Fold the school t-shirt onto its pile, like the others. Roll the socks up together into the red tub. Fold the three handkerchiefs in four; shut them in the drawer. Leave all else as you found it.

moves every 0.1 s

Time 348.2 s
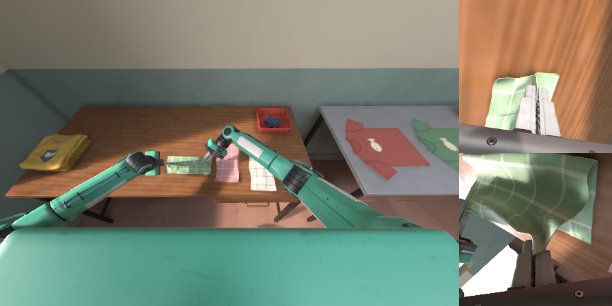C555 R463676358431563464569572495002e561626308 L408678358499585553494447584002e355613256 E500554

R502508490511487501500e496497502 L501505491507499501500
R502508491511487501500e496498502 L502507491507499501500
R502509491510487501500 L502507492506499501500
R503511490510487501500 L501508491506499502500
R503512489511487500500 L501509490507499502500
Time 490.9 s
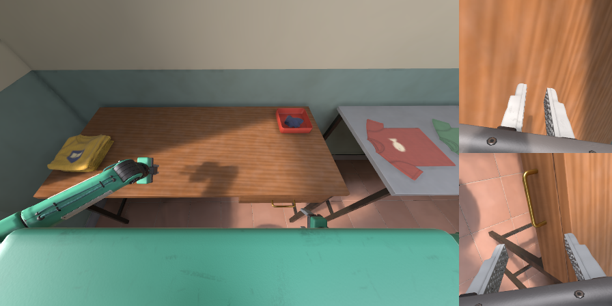C555 R577677289499580560500440580068e655583251 L406672347500585552500448585022e348604249 E500554

R508483490
R505490494
R502495497
R501498498501500500503
hold
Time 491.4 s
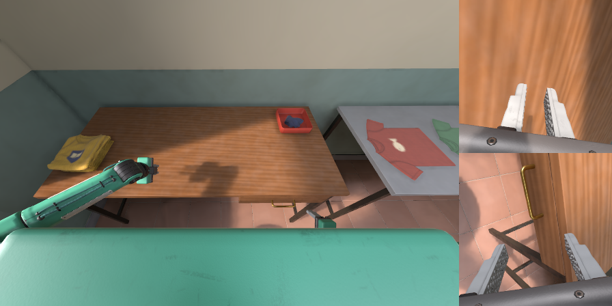C555 R579672286499580561500439580071e657578247 L406672347500585552500448585022e348604249 E500554

hold
hold
hold
hold
hold
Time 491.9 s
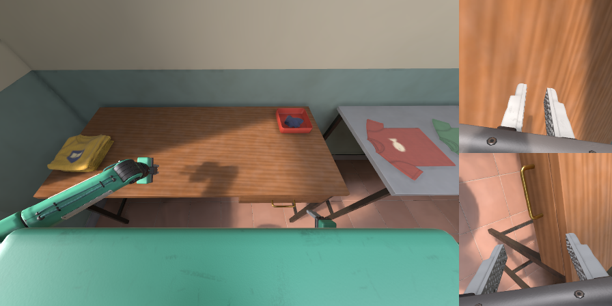C555 R579672286499579561500439579071e657578247 L406672347500585552500448585022e348604249 E500554

hold
hold
hold
